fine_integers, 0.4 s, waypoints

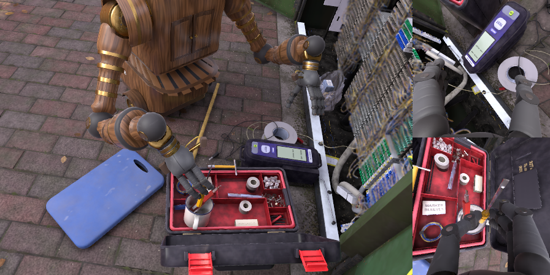R 634 -309 321, 63 30 -72, 76 -43 49, 9, tips 0 -8 145, 23 21 146, 0 19 150, -23 21 147. L 565 246 278, 44 -39 -81, -87 4 -49, 126, tips 0 76 145, 23 -74 147, 0 -74 147, -23 -74 147. Camera 966 -629 1097, -47 44 -77, 61 79 8
63395,-30894,32058,22974,16095,11121,903,0,-766,14450,2303,2138,14633,0,1907,14990,-2303,2148,14675,56483,24595,27803,-19013,22108,-9394,12610,0,7575,14485,2303,-7409,14653,0,-7409,14653,-2303,-7409,14653

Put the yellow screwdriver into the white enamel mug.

63058,-31352,31874,24277,14785,11501,0,0,258,13957,2303,2135,14628,0,348,14487,-2303,2131,14666,56447,24569,27821,-19032,22080,-9394,12610,0,7576,14485,2303,-7410,14652,0,-7410,14652,-2303,-7410,14652
